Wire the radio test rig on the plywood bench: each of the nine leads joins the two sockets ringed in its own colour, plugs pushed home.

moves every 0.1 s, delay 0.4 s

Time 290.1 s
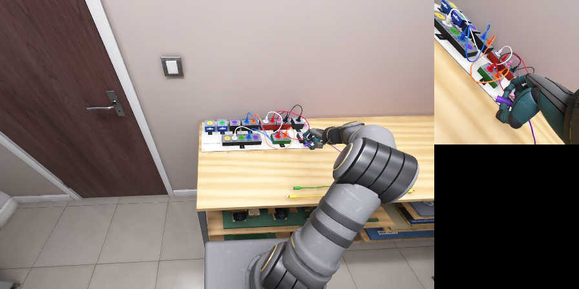C547 R597635382500600509487491599002t515527591i519545592m506538553e563557294

R459487524509494467500t501504498
R453486528509494467500m500499502e451502512
R445485533509495467500e448507515
R437486536508495469500
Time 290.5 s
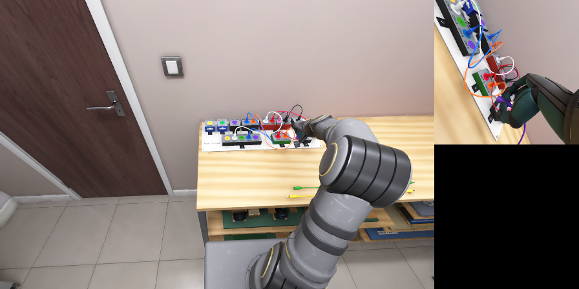C547 R587629388535592519478489597002t515527591i516545592m506538553e553552290

R431489537507496472500t500505498i501495497
R435498533505497478500m500500499
R444510528504498484500i501496497
R461523519502499490500
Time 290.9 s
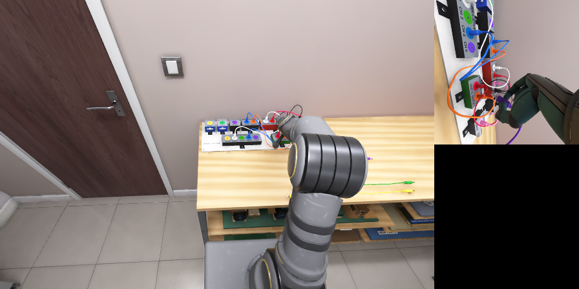C547 R575624396563572530468489594002t515526591i516545592m506537554e539552293

R477534511501499494500i501496498m500500501
R489541505
R496543502501499499500
R499540500
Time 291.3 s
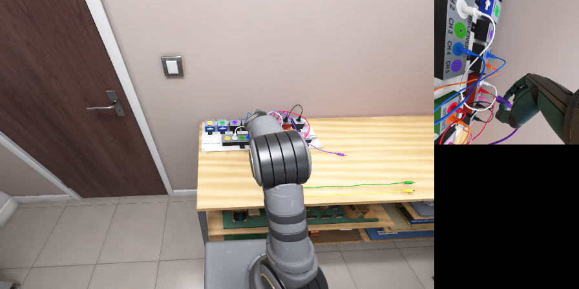C547 R556622407578551536462492592002t515526591i516545592m506537554e526557299

R500534498
R501524497
hold
R501506499
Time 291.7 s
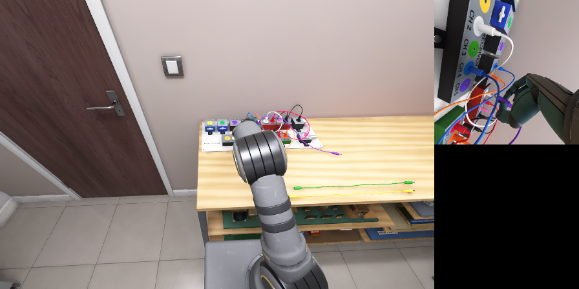C547 R550633410580547537461493592002t515526591i516545592m506537555e521564306

hold
hold
hold
R501501500500500497500
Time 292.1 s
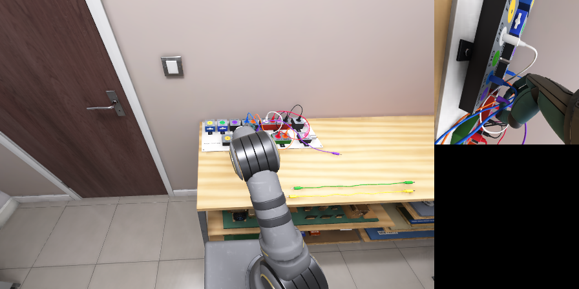C547 R550642409580547538461493592002t515526591i516545592m506537555e520567309

R501503500499500494500
R500505500499500493500
R500507500499500494500
R500507500500500496500
R500507500
